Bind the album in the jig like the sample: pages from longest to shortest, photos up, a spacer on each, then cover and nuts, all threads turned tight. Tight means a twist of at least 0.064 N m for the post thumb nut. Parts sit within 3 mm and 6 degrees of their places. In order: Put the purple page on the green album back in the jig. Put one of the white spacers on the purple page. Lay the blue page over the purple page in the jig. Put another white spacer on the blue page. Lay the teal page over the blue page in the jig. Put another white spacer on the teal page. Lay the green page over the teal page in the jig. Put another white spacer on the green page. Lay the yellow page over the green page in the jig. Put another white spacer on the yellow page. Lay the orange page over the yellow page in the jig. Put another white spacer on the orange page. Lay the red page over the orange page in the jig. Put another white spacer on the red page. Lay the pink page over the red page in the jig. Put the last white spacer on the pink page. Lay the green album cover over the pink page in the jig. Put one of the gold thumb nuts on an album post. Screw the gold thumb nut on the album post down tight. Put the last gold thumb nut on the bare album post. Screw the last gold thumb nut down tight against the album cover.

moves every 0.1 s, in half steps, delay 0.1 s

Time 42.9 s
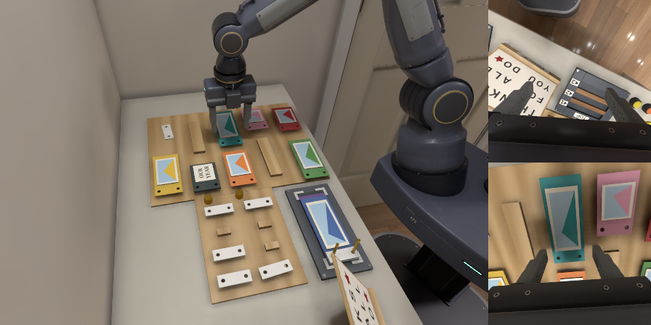C545 R496628410500600500597500523069e562527420 L579590265500600500557500418110e653519285

hold
R503498499
R503500499
R500508500
R497516498
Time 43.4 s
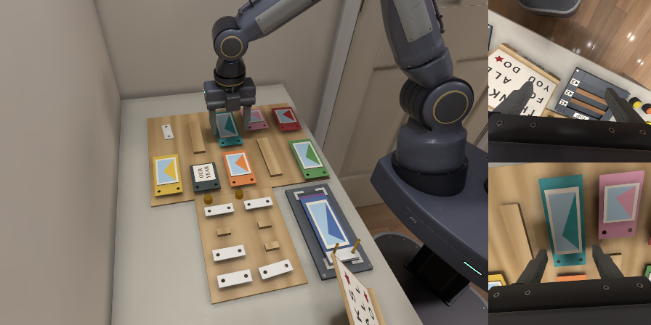C545 R496630410500600500597500523069e561528420 L579590265500600500557500418110e653519285

R498520499
R501518498
R503512499
hold
R503500499
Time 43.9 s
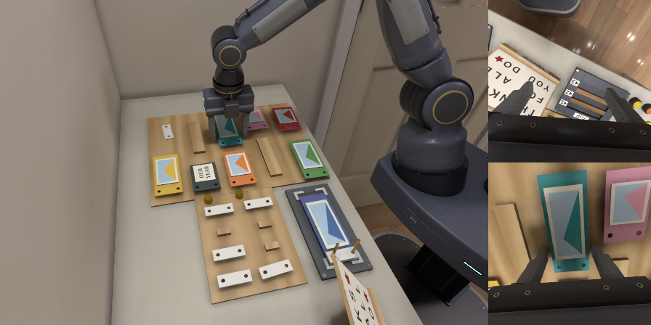C545 R496634410500600500597500523069e559529419 L579590265500600500557500418110e653519285

R503500499500498500485
hold
R502498501
hold
hold
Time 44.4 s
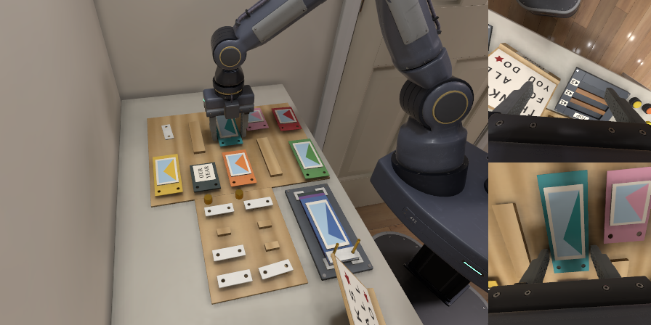C545 R496634410500600500597500524058e558529419 L579590265500600500557500418110e653519285

hold
R503494499
R503478499500500500495
R506456495
R516436477
R531430456
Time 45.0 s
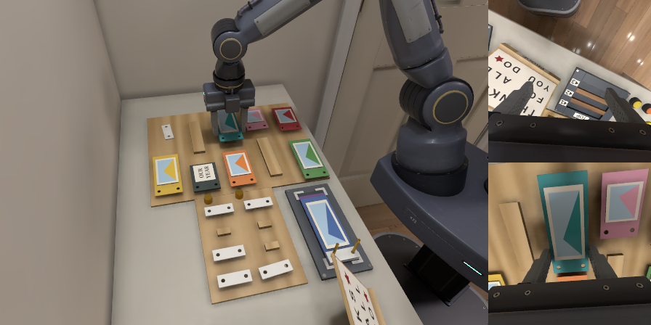C545 R496629409500600500597500523057e560528419 L579590265500600500557500418110e653519285

R550450432
R562474414
R569490404
R567492403
R569494404
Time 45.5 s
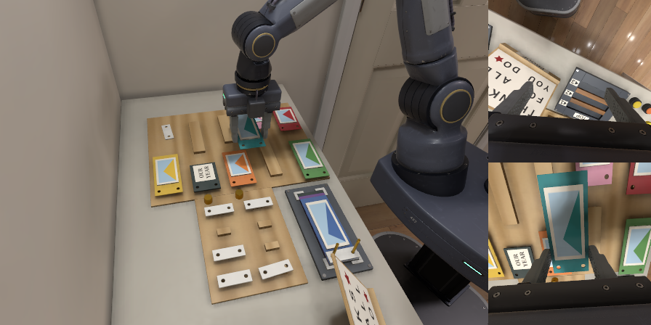C545 R510620389500600500597500524057e571522418 L579590264500600500557500418110e653519285

R569494404
R568496406
R567496403
R568496401
R569494404
